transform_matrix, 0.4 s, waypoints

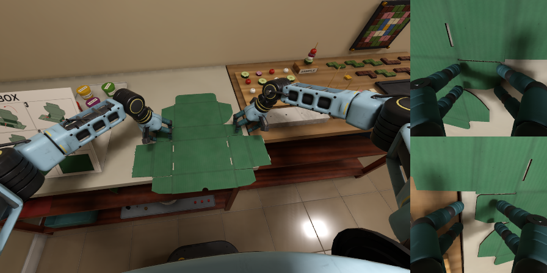R 563 -225 25, 13 29 -95, -9 96 28, 44, tips 18 -28 131, 19 32 131, -19 32 131, -19 -32 131. L 567 110 26, 15 -25 -96, 11 97 -23, 48, tips 19 32 131, 19 -32 131, -19 -32 131, -19 32 131. Base. Head -7 55. Camera 125 -7 603, 57 -8 -82, -13 -99 0
right matrix: -0.988 -0.086 0.127 0.563 -0.047 0.957 0.288 -0.225 -0.146 0.278 -0.949 0.025; gripper: 0.044; thumb: 0.018 -0.028 0.131; index: 0.019 0.032 0.131; middle: -0.019 0.032 0.131; ring: -0.019 -0.032 0.131
left matrix: -0.983 0.108 0.150 0.567 0.068 0.967 -0.246 0.110 -0.172 -0.232 -0.957 0.026; gripper: 0.048; thumb: 0.019 0.032 0.131; index: 0.019 -0.032 0.131; middle: -0.019 -0.032 0.131; ring: -0.019 0.032 0.131
base: 0.000 0.000 0.000
head: -0.129 0.952

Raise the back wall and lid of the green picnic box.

right matrix: -0.988 -0.088 0.124 0.562 -0.049 0.957 0.287 -0.226 -0.143 0.277 -0.950 0.026; gripper: 0.055; thumb: 0.019 -0.039 0.132
left matrix: -0.983 0.106 0.150 0.566 0.065 0.964 -0.259 0.107 -0.172 -0.244 -0.954 0.022; gripper: 0.047; thumb: 0.018 0.031 0.132; index: 0.019 -0.031 0.131; middle: -0.019 -0.031 0.131; ring: -0.019 0.031 0.131
